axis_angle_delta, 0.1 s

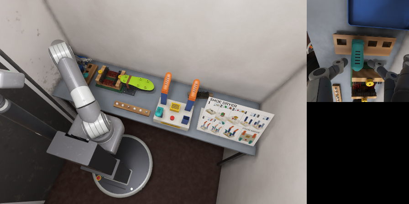R 514 425 127, 5 -16 -99, 100 1 5, 57, tips 0 -41 176, 30 125 157, 0 39 178, -30 124 157. Base. Camera -163 -384 1368, 42 13 -90, 29 -96 -1

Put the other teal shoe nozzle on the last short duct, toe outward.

position: 0.0 0.0 -1.9; rotation: 0.63 -0.77 -0.06 0.1; gripper: 5.7; thumb: 0.0 0.0 0.0; index: 0.0 0.0 0.0; middle: 0.0 0.0 0.0; ring: 0.0 0.0 0.0
base: 0.0 0.0 0.0
